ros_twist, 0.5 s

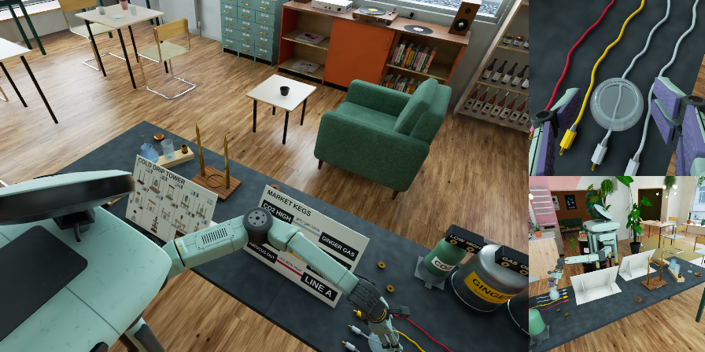R 528 -694 119, 23 -53 -82, -92 -40 0, 78. Base. Camera 31 -477 1073, 64 34 -69, 51 -86 5

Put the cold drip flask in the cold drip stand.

twist: {linear: {x: 0.001, y: 0.000, z: -0.029}, angular: {x: 0.02, y: -0.01, z: 0.00}}
gripper: {position: 0.027}
cmd_vel: {linear: {x: 0.000, y: 0.000}, angular: {z: 0.000}}
